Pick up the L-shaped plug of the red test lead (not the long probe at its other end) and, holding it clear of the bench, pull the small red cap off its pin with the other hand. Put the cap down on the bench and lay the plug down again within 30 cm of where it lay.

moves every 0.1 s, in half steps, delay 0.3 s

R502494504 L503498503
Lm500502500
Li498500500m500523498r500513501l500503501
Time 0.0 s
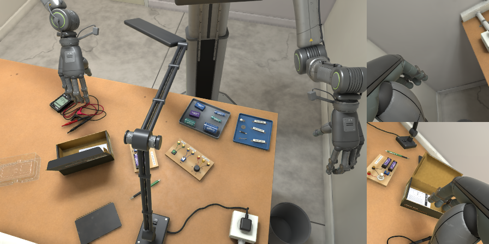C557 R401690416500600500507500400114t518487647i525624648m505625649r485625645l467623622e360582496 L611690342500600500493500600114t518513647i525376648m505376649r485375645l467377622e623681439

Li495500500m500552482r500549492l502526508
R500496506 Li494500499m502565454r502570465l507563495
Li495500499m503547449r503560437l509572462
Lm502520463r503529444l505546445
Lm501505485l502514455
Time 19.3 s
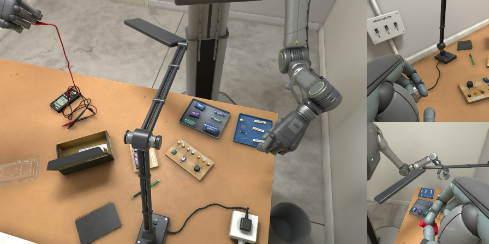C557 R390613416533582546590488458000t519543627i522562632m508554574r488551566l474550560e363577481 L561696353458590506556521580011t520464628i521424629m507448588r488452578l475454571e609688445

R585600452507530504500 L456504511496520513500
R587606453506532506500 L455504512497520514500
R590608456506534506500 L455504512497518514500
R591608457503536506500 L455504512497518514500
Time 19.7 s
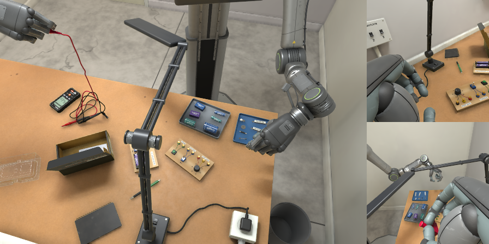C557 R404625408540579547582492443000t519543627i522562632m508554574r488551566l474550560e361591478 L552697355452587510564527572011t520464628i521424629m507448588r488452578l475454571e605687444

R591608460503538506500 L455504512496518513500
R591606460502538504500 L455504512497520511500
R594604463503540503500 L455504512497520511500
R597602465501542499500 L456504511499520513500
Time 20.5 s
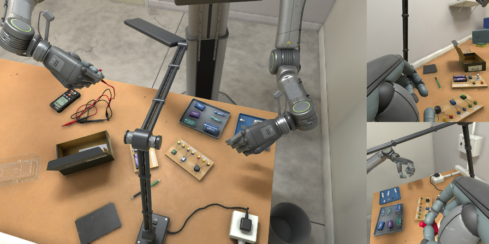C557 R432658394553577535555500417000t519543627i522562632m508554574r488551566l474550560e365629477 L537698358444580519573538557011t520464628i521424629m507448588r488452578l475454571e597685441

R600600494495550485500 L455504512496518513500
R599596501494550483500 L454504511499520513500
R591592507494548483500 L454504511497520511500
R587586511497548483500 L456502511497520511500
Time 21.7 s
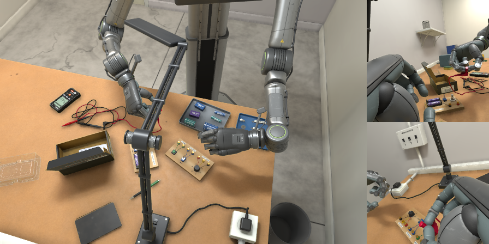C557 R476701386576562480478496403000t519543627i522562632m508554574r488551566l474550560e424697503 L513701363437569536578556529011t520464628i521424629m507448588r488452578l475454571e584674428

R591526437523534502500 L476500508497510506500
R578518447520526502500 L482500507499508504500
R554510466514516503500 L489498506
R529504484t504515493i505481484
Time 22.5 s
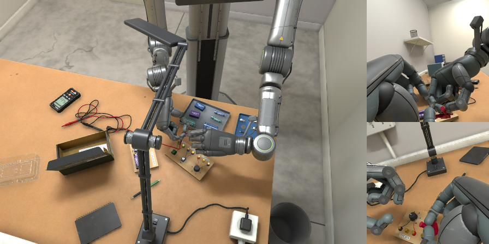C557 R498712371567567468447513416000t519543627i522562632m508554574r488551566l474550560e470706490 L505702365437565542576561520011t520464628i521424629m507448588r488452578l475454571e579666422

hold
hold
L503496506
R499500501t502517492i504482486 L504496507
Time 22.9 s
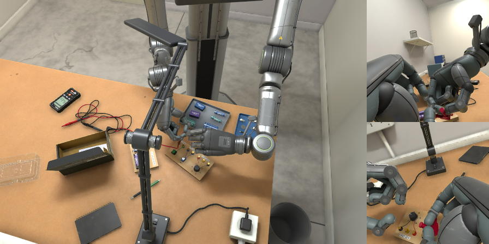C557 R498712370567567468446514417000t519542628i522561631m508554574r488551566l474550560e471706490 L505702365436565542576562520011t520464628i521424629m507448588r488452578l475454571e580666422

hold
L503496506
R501498501
hold
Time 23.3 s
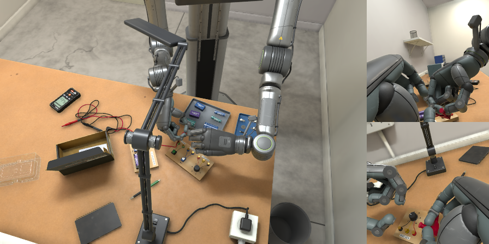C557 R498712370567567468446514417000t520542629i523561631m508554574r488551566l474550560e470706490 L505702365436565542576562520011t520464628i521424629m507448588r488452578l475454571e580666423

hold
L496504510500498506500t500498500i500503500
L490512516499494510500t500498499i500502499
Rt502517490 L484522523500492514500t501494497i501506497m500500497r500500498l500500498
L479524524499490516500t500499500i500501500m500500501r500500501l499500500
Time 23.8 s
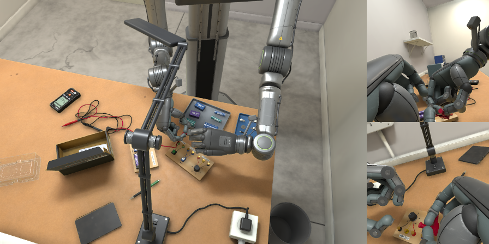C557 R498712370567567468446514417000t520542629i523561631m508554574r488551566l474550560e470706490 L505702365436565541576562520010t520464628i521424629m507448588r488452578l475454571e580667423

L481524523499492513500t500498499i500503499m500501500r500500499l500500499
L483520520499494510500t500503502i500499502m500500502r500500501l500500501
L485516516t500501500i500501500
L488514513t500501501i500499501
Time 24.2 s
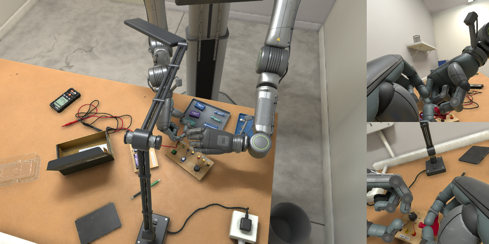C557 R498712370567567468446514417000t520542628i523561631m508554574r488551566l474550560e470706490 L501706368429559538570568523005t521461627i521427629m507448588r488452578l474454570e578671427

L492508509
hold
hold
hold
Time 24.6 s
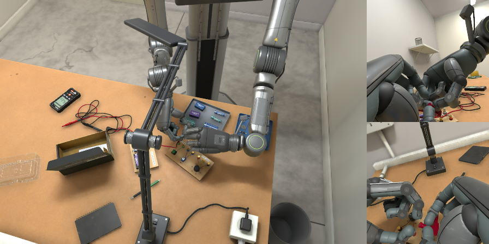C557 R498712370567567468446514417000t520542628i523561631m508554574r488551566l474550560e470706490 L499708370427558537567570524007t521462628i521427629m507448588r488452578l474454571e577672429

L502498504t500498500i500502500
Lt500495500i500505500
L502500504
Rt502518490i504483487 Lt500496500i501505500
Lt500497500i501505500
Li501505500
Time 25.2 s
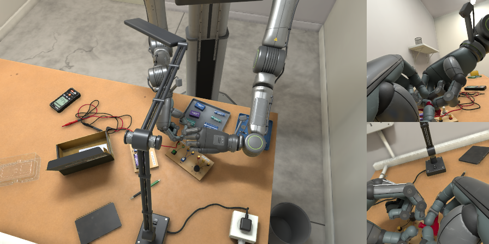C557 R498712370567567468446514417000t520542628i523561631m508554574r488551566l474550560e470706490 L499709370427558537568570524003t521459628i521429630m507448588r488452578l474454571e577672429

Lt500497500i500505500
Lt500501499i500501499
Lt501494496i501506495m500500498r500500498l501500499
Lt501488493i502512492m500500496r500500496l501500497
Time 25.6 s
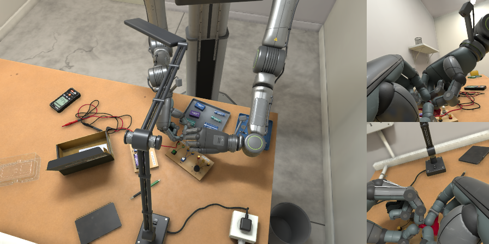C557 R498712370567567468446514417000t520542628i522561631m508554574r488551566l474550560e470706490 L499709370427558537568570524000t521456628i522434630m507448588r488452578l474454571e577672428

Lt502483491i503516490
Lm500500496r500500496l501499497
L503496503i504517489m500500496r500500497l501499497
Lm500500496r500500497l501499497
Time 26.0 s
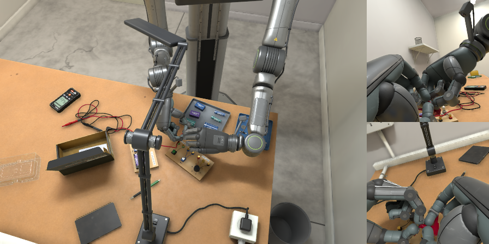C557 R498712370567567468446514417000t520542628i522561631m508554574r488551566l474550560e470706490 L499709370427558537568570524000t521456628i522434630m507448585r488452576l475453569e577672428

Lm500500496r500499497l500500497
L503494503m500500496r500499497l500500497
hold
L506494503t502483490m500499497r500499497l500499498
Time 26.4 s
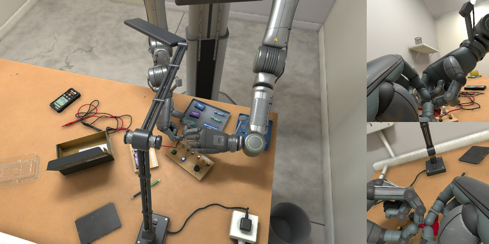C557 R498712370567567468446514417000t520542628i522561631m508554574r488551566l474550560e470706490 L499709370427558537568570524000t521456628i522434630m508448580r488452572l475452565e577672428

hold
L506494503
Lm500499498r499499498l500499499
Rt502518489i504483488 L503494503
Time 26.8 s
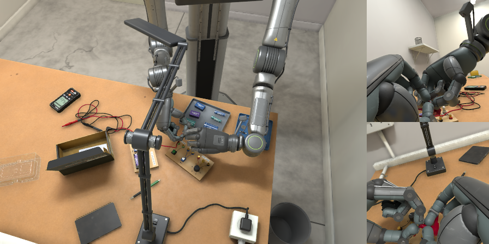C557 R498712370567567468446514417000t520542628i522561631m508554574r488551566l474550560e470706490 L499709370427558537568570524000t521456628i522434630m508447576r489451569l475452562e577672428

L504494501
Lr500498499
L506494503
L506494503
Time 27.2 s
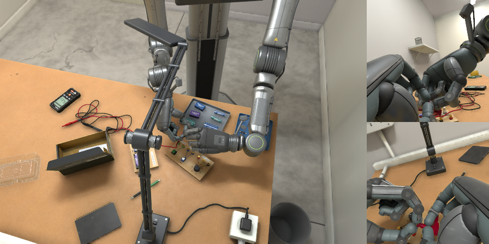C557 R498712370567567468446514417000t519542628i522561631m508554574r488551566l474550560e470706490 L499708370427558537568570524000t521456628i522434630m508446574r488450567l474451561e577672428

L507492501
L508492500
L508490500
L510488498
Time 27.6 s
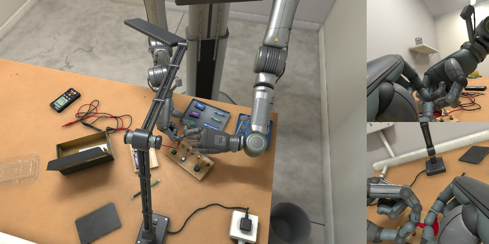C557 R498712370567567468446514417000t519542628i522562631m508554574r488551566l474550560e470706490 L500708369427558537568570524000t521456628i522434630m508446574r488449566l474451561e578672428

L510488498
L511486497
L511484497
L514482497
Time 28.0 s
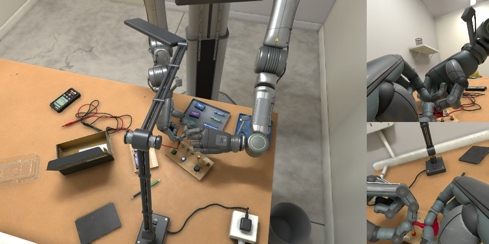C557 R498712370567567468446514417000t519542628i522562631m508554574r488551566l474550560e470706490 L501707369427558537568570524000t521456628i522434630m508446574r488448566l474451561e578672428

L514484497
hold
hold
hold
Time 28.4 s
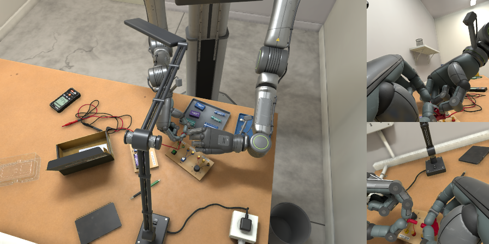C557 R498712370567567468446514417000t519543627i522562632m508554574r488551566l474550560e470706490 L503704368427558537568570524000t521456628i522434630m508446574r488448566l474451561e580672428

hold
R486502517500496506500 L511504503501500496500
R468506533500494511500 L526512502503500489500
R442512558503488520500 L544522500504498479500
R424518574503484525500 L557530499505496472500
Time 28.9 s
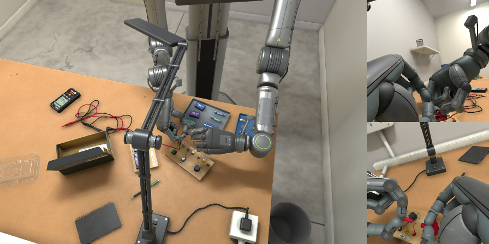C557 R497712371566568468447513417000t519543627i522562632m508554574r488551566l474550560e470706490 L504704367428558537568569524000t521456628i522434630m508446574r488448566l474451561e580672428

R410522585505482530500 L566536497506496467500
R406524590506480531500 L573538496506496465500
R404524591508480532500 L578542494506496462500
R404524591506480534500 L579544493508496460500
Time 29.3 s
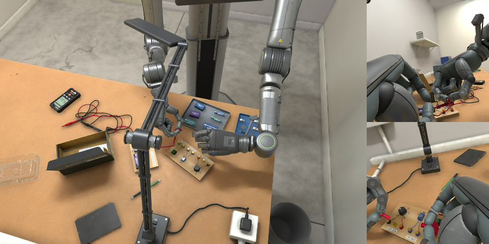C557 R486715381559576474452508413000t519543627i522562632m508554574r488551566l474550560e458706498 L512709366436566538576559527000t521456628i522434630m508446574r488448566l474451561e584674429

R404524591506480534500 L578544494508496460500
R404526594506480534500 L578542494508496460500
R404524594506480534500 L571540496506496465500
R404526594508480532500 L562540496505498469500
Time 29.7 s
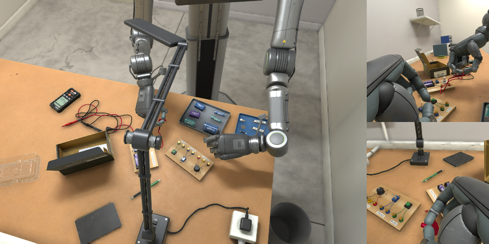C557 R471720394548586482459504409000t519543627i522562632m508554574r488551566l474550560e440702510 L523716365448576539585542531000t521456628i522434630m508446574r488448566l474451561e590675429

R406524592506480531500 L547546498504498476500
R406526593505480532500 L531552499
R406526593506480534500 L517550500500500492500
R406526593506480534500 L509540503
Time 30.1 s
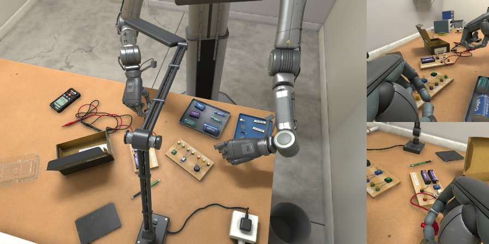C557 R454724410532594490470500405000t519543627i522562632m508554574r488551566l474550560e423693524 L535724364463583542591523534000t521456628i522434630m508446574r488448566l474451561e593674428

R410524591506482534500 L504528501
R414524587506482531500 L503520503
R429520574505486524500t502516491i504482486 L501516501500500500500
R446516556503488520500 L503514503
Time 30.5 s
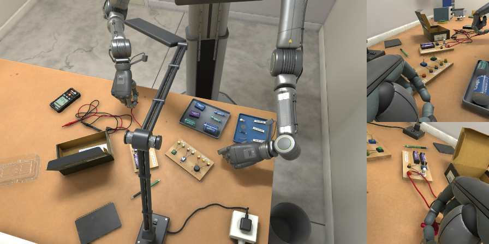C557 R436730427513599497482499402000t519543627i522562632m508554574r488551566l474550560e410681538 L538732364468585542592518534000t521456628i522434630m508446574r488448566l474451561e593672426

R468508533
L501504501
R497498506
hold
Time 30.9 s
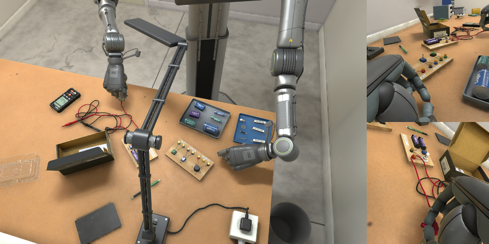C557 R425733437502600499489499401000t519543627i523562632m508554574r488551566l474550560e403671546 L538735364468584543592518534000t521456628i522434630m508446574r488448566l474451561e593671424

R502498504
hold
hold
hold
hold
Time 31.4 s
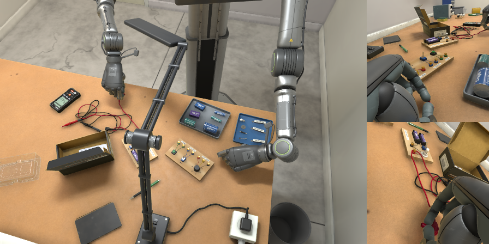C557 R424733438500600499490499400000t519543627i523562632m508554574r488551566l474550560e403670547 L538735364468585543592518534000t521456628i522434630m508446574r488448566l474451561e593670424

hold
R503508503 Lt501491495i502509495
R503516503501500501500 Lt501500500i500501500
R500524503 Lt500501500i500499500
R500524503 Lt500501500
R500520503 Lt500502500i500498500
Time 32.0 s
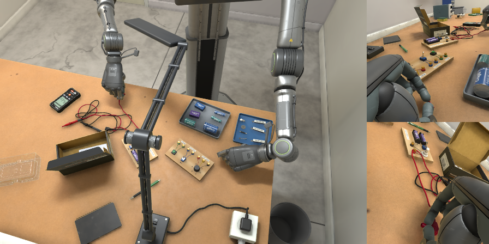C557 R424735438500600500490500400000t519543627i523562632m508554574r488551566l474550560e404671547 L538735364468585543592518534000t521456628i522434630m508446574r488448566l474451561e593670424

R501516501 Lt500503500i500496500m500501505r500501502l501502502
R501512501 Lt500506500i499493500m500501507r500503507l500501504
R501512501 Lm500501507r500502505l501503505
Lm500500507r500503505l501501506
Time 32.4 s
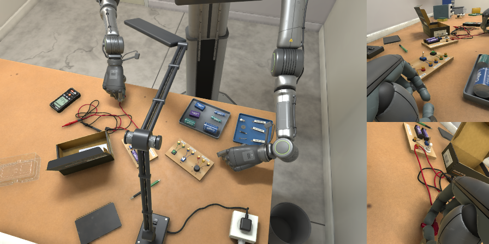C557 R424738438500600500490500400000t519543627i523562632m508554574r488551566l474550560e407673547 L538735364468585543592518534001t521458628i522432630m508447575r488449567l474451561e593670424

Lt500501500m500500503r500502504
Li500500499m500500503r500502504l500500504
Li500500499m500500503l500500502
Lr500500502l500500502
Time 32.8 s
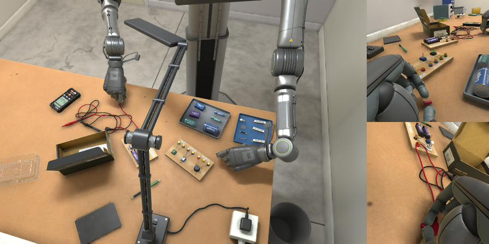C557 R424739438500600500490500400000t519542628i523561631m508554574r488551566l474550560e408674547 L538735364468585543592518534008t521463628i521426630m508448584r488453575l475453568e593670424

Lm500500503r500499502
hold
Rt501513493i503486491 L502494504t500501500i500499500
Rt500505498i501495497 L502482504
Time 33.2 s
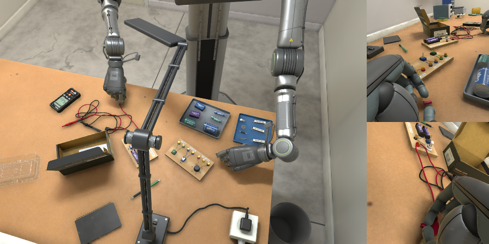C557 R424739438500600500490500400000t519542628i523561631m508554574r488551566l474550560e408674547 L538735364468585543592518534008t521463628i521426630m508448587r488453578l474453571e593670424

Rt500499500i501500500 L502468504
Ri500501500 L501450501
Rt500499500 L503438503t500502500i500498500
Rt500498500i499502500 L503428503t499505500i499495500
Rt500496500i500504500 L502422504t499508500i499492500
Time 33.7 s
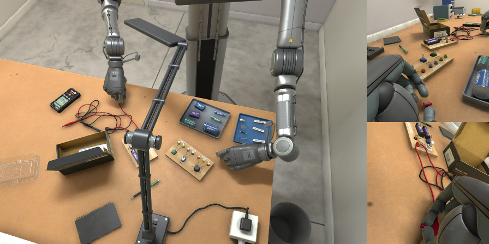C557 R424740438500600500490500400000t519542628i523561631m508554574r488551566l474550560e408674547 L538733364468585542592518534009t521463628i521425630m508448588r488452578l474453571e593672426

Rt500492500i499510500m500498503r500498503l501498502 L500428503t499510500i499490500
R501496501t501492501i499513499m500498508r500499504l500499504 L502444504t499508500
R501482501t501496500i499509499m500498509r500498508l501497507 L503464503i499496500
R500466500t501500500m500499508r500498507l500499504 L503482503
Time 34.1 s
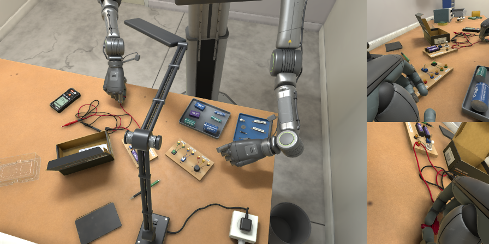C557 R424740438500600500490500400002t519539628i522565631m508554574r488551566l474550560e408674547 L538721364468585542592518534018t520469628i520419630m508448588r488452578l474453571e594675429

R496452496t500502500m499500506r500500504
R486446489t500501500i499502500m499501505r500500502l500500502
R473440477r500500503
R463440470r500500502
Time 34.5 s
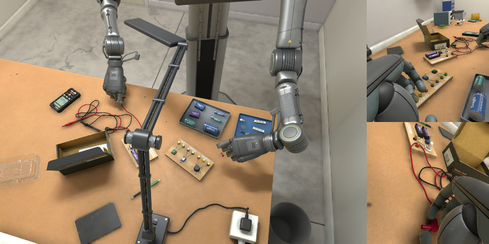C557 R424736438500600500490500400011t520534628i521575630m508551585r488548575l474547567e405672546 L538715364468585542592518534027t519476628i519413630m508448588r488452578l474453571e594675429

R463446470r500500502l501500502
R468458475r500499501
R481472485
Rl500499501
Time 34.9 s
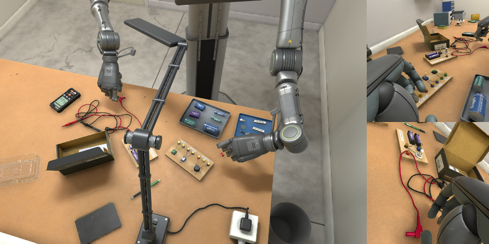C557 R419728434500600500490500400012t520534628i521577630m507552588r488549577l474547569e391663540 L538715364468585543592518534027t519476628i519413630m508448588r488452578l474453571e594675429

hold
hold
hold
hold
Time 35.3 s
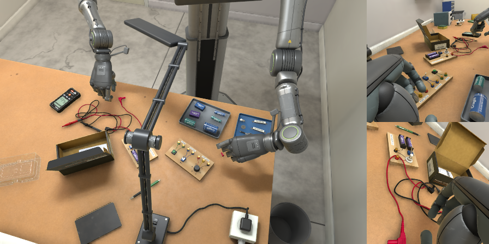C557 R416723431500600500490500400012t520534628i521577630m507552588r488548578l474547570e386658536 L538715364468585543592518534027t519476628i519413630m508448588r488452578l474453571e594675429

hold
hold
L501498501
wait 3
R501498496499494501500t500501500i500498500
R500500489496486504500i500498499
R500500480493474507500t501506498i501494497m500500498r500501498l501501499
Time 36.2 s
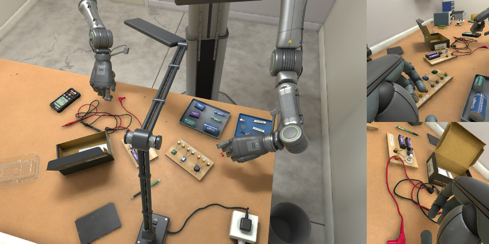C557 R416723431500600500490500400012t520534628i521577630m507552588r488548578l474546571e386658536 L538715364468585543592518534027t519476628i519413630m508448588r488452578l474453571e594675428

R498502473490466510500t500502500i500497500m500500501r500500501l501500500
R498502468489460512500t500503499i500496499m501500500r500500499
R496502466488456513500t500507497i501493497m500500497r500500497l500500498
R495502465488454513500t500499501i500500501m500500501r500500501l500500501
